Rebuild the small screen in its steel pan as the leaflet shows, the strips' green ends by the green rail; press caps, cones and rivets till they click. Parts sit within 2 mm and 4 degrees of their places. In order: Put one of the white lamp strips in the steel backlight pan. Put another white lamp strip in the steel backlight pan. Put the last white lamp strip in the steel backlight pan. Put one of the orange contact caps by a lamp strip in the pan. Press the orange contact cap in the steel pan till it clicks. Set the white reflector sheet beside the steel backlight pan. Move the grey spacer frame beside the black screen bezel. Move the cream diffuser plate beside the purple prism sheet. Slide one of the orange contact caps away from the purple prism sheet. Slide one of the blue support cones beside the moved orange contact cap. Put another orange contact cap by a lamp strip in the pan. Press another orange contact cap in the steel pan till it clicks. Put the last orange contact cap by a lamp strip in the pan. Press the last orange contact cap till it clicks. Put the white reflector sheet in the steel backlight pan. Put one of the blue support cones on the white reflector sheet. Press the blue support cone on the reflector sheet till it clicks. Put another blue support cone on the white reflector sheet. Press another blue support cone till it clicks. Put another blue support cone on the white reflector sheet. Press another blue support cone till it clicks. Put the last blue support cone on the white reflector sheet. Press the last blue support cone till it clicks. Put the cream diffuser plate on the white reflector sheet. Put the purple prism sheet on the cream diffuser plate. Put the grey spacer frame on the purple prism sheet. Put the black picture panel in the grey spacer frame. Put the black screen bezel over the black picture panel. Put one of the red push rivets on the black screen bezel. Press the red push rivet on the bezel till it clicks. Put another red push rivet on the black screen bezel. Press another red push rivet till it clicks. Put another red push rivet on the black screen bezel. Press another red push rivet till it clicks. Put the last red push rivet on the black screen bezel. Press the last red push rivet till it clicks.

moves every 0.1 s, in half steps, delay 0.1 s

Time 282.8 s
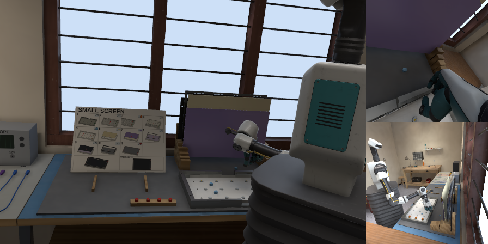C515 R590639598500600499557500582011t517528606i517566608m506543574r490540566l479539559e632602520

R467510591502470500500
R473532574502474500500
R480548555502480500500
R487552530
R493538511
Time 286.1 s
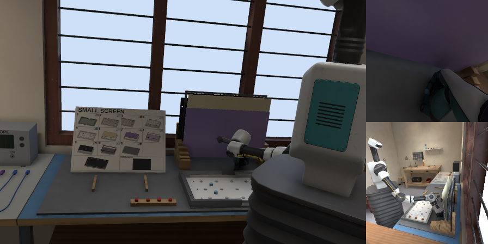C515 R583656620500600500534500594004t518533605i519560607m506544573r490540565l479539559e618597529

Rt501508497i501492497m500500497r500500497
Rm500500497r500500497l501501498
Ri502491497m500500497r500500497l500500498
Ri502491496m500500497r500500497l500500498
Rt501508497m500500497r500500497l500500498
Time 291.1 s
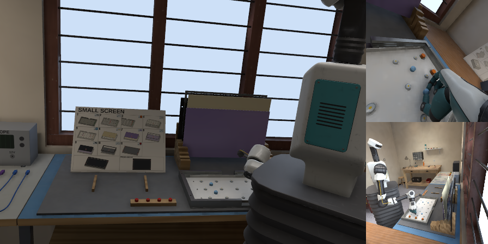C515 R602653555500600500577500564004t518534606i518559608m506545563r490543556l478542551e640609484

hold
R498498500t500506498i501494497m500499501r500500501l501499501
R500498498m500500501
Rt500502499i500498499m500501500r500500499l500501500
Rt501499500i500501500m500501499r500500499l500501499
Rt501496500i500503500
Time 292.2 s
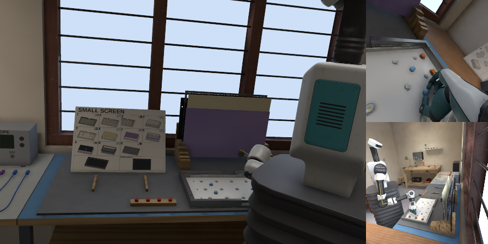C515 R602653555500600500577500564009t518530606i518563608m506545565r490541557l478541552e641609484

R497476503t500505500i500495500
Ri500495500
Ri501495500
Rt500501500i501495500
Rt500502501i501495500
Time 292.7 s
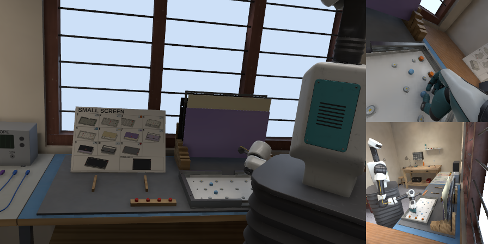C515 R602650556499600500577500564000t517535606i519556608m506543574r490540566l479539559e641609485

Rt500503500i500495499
Rt500503500
Rt500503500
R498504500t500504500i500499500
R498512500t500505500
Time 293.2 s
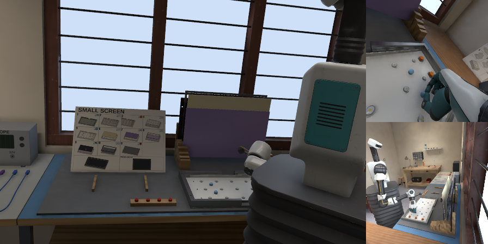C515 R602650556499600500577500564000t517538607i519551608m506543574r490540566l479539559e641609485

R498516498t500502499i500498499
R498520498t501503498i501496498m500500498r500500498l500501499
R500520500i501495498
R498522500m500500497r500500498l500501498
Rr500501498
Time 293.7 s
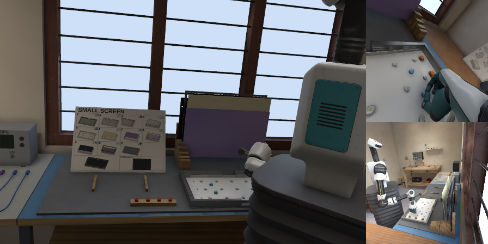C515 R602651556499600501577500564000t517538605i520551606m506543573r490540565l479539558e641609485

hold
hold
R498510500
R498498500t500504500i500497500
R498486500t500501500i500499500
R498476500t500499499i500501499
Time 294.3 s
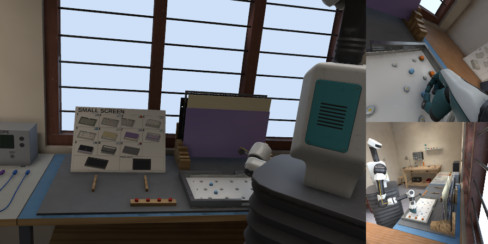C515 R602651556499600501577500564000t517538605i520551606m506543571r490541563l479540557e641609485

R498476498t500490500i499512500m500500501r500500501l500500501
Ri498514501m500500502r500500502
Rt500493501m500500502l500500502
Rt500497501i499505501m500500502
Rr500499501
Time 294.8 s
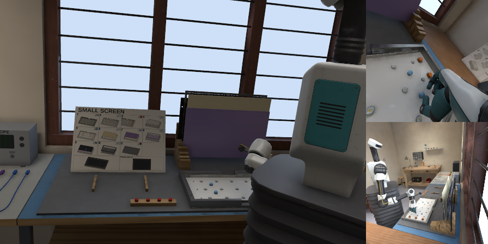C515 R602647556499600500577500564009t517529605i518564607m507543573r490541565l478540558e641609485

Ri500501500l501499501
hold
R498496500500500498500
R499494504502498498500
R499490512505496497500
R503486525507490495500
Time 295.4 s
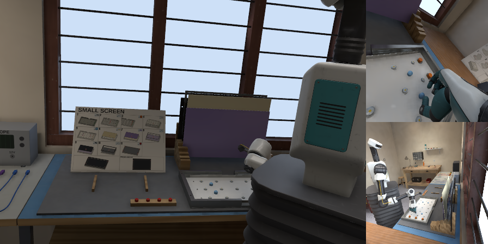C515 R602647556500600501576500564011t517528606i518566607m507543574r490540566l479539560e641609485

R504478536511486494500
R507472544514482491500
R504462554519478488500
R503454562522472484500
R503444568525468481500
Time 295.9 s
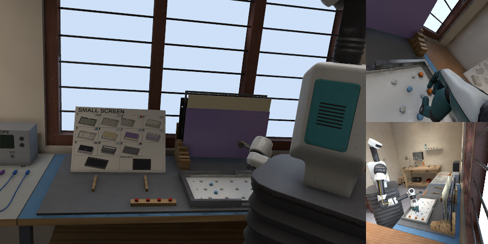C515 R604641568507599513565486574011t517528606i518566607m507543574r490540566l479539560e644608491

R502434574528464477500
R497424577530460474500
R490414580534458469500
R485402579535456461500
R477392575539452455500
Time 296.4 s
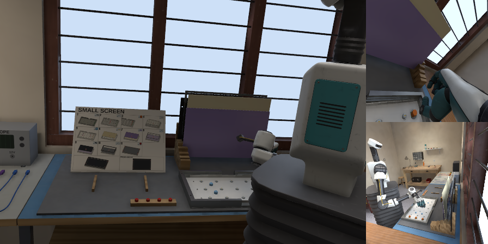C515 R604622589519589542531454583011t517528606i518566607m507543574r490540566l479539560e652604502

R468384569542450450500
R458378560543450444500
R450374550547450437500
R438370538550450431500
R430374521551452425500
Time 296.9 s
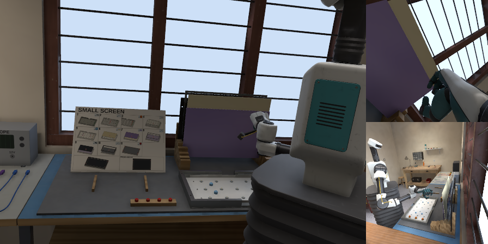C515 R595591606528553580467427560011t517528606i518566607m507543574r490540566l479539560e660594518

R419378507557454420500
R411388493560454415500
R405400477563458411500
R402414464567460408500
R400432451572462407500
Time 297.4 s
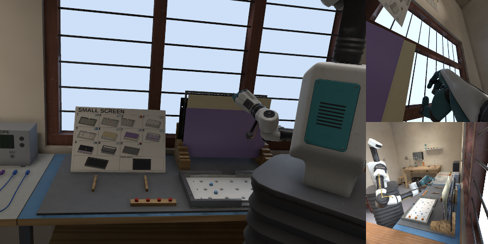C515 R573561606509490599409459504011t517528606i518566607m507543574r490540566l479539560e667577534

R404452444576464406500
R407472438580466405500
R416492436582466406500
R428510437584468408500
R441526442586468408500
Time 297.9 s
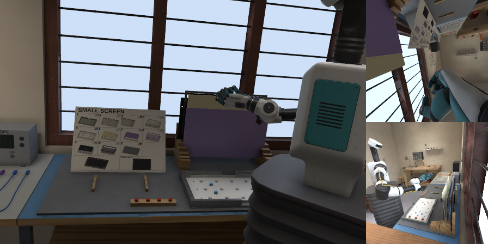C515 R549551591452444567415547478011t517528606i518566607m507543574r490540566l479539560e668554548

R454538451587468411500e476382536
R468546460587470415500e472394526
R483550474588470417500e469400520
R496552483585470421500e463390518
R507548497582470424500e457394511
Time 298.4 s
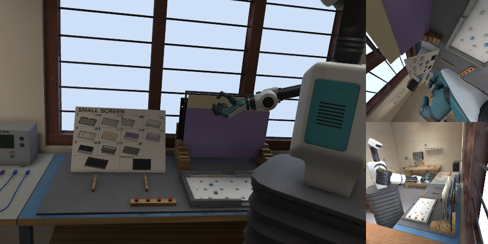C515 R540563579405471509473594522011t517528606i518566607m507543574r490540566l479539560e663527556

R516544510580470424500e452398506
R524536522578472425500e451402501
R528528529575474431500
R531518536570474434500
R532504542565476437500
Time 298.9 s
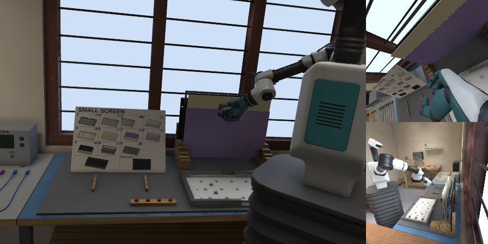C515 R546576584408536486512561578011t517528606i518566607m507543574r490540566l479539560e652504557

R533494546561480440500
R529486545557482445500
R525480543552484450500
R524474540547486455500
R520470537542488458500
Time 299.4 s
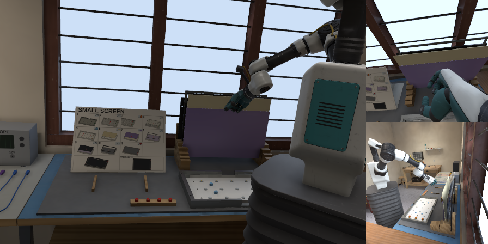C515 R555575596438578502513508599011t517528606i518566607m507543574r490540566l479539560e641488553

R517466533539490464500
R512468527534492469500
R509470523528494475500
R506474518523494480500
R504480511516496485500
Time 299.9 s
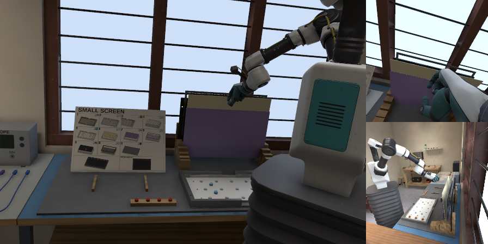C515 R560568605460589524503476597011t517528606i518566607m507543574r490540566l479539560e634480549

R503486507510498490500
R502492502505500495500
R500494498
hold
hold
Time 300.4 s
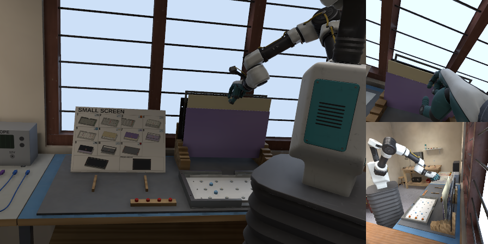C515 R560566607466589529500469595011t517528606i518566607m507543574r490540566l479539560e632478548

hold
hold
hold
R499498496
R499498494
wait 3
Rt500499501i500501502m500500501
Rt501494508i499508510m499501510
Rt501481516i500523517m498510530
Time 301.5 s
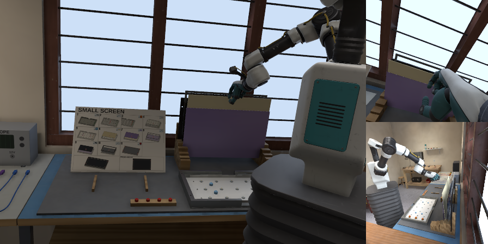C515 R561566607466589529500469595011t517528606i518566608m507543574r490540566l479539560e632478548

Rt499469516i505533514m499538546
Rt498468509i504527506m500553539
Ri506512500m502544519
Rt498490498i503506498m502527502
Ri502503499m501514499
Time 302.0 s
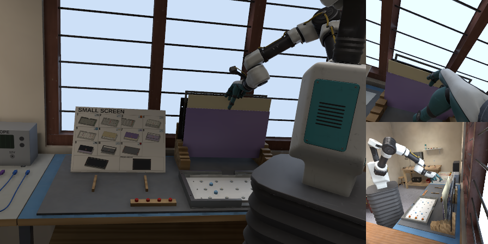C515 R561566607465589529500469595091t516491624i521602625m506592626r490540566l479539560e632478548

hold
Rt500499500
hold
Rm500501500
hold
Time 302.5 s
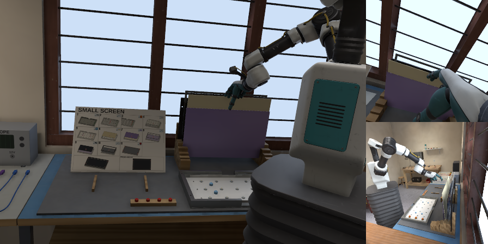C515 R561566607465589529500469595096t515487623i523606624m507606625r490540566l479539560e632478548

R498496498t500512501i500484501m500487500
R498494498m500487500
Rt500513501i500487500m500488500
Rt500510500i500489500m500488500
Ri500488500m500488500
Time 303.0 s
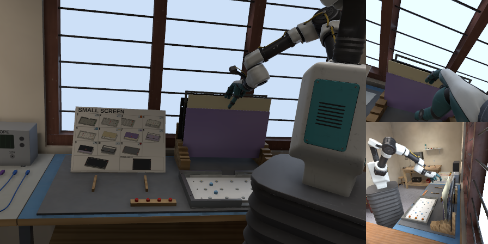C515 R560566607466589529500469595075t515501624i523589625m506592625r490540566l479539560e632478548

Rt500506500i500488500m500488500
Rt500510500i500488500m500488500
Rt500511500i500488500m500488500
Rt500511500i500488500m500488500
Rt500510500i500495500m500488500
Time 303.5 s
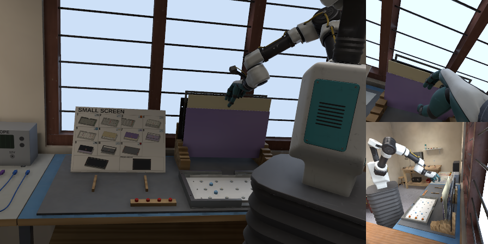C515 R560566607465589529500469595040t515515625i523569626m506572625r490540566l479539560e632478548

Rt500510500i500495500m500495500
Rt500511500i500496500m500495500
Rt500502499i500497499 B505505497
Rt501512497i499492498m499491498r500501498l500501498 B512514492
Rt500502500i500499500m500499500r500501500l500501500 B516519488
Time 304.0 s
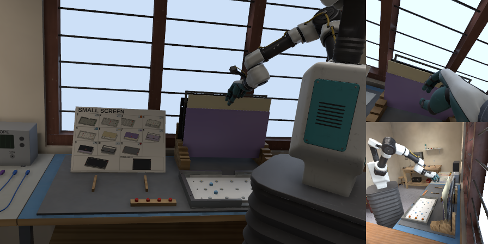C515 R561566607465589529500470595019t515528624i523561625m506563625r490540566l479539560e631478548

Rt501515496i499494498m500495497r500500499l500500499 B513515491
Rt499498501i501504501m500503501r500500501l500499501
Rt500505499i500499500m500498500l500499500
Rt499495503i501504502m500504502l500500501
Rm500502501
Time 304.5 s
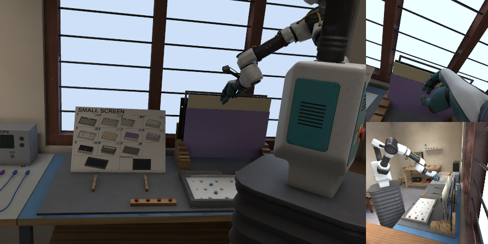C515 R555566606467590530502469595008t515536623i523559625m506559625r490540566l479539559e627478546

Rt500496501
Ri500501500
hold
hold
hold
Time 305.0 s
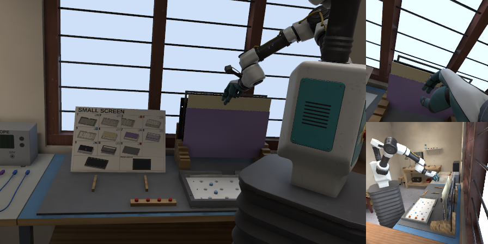C515 R556566605466589530502469595014t515532624i523561626m506561625r490541566l479539560e626477545

hold
hold
R499502496e503510503
R497516495e503522503
R497534495e503540505
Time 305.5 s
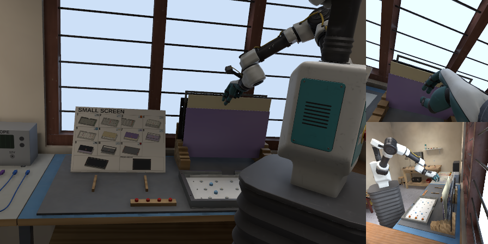C515 R557567606466589530502469595014t515532624i523561626m506561625r490541566l479539560e626478545

R497548497e503552507
R498554498e503558507
R498548498e507556506
R498542498e511554507
R498538498e511554505
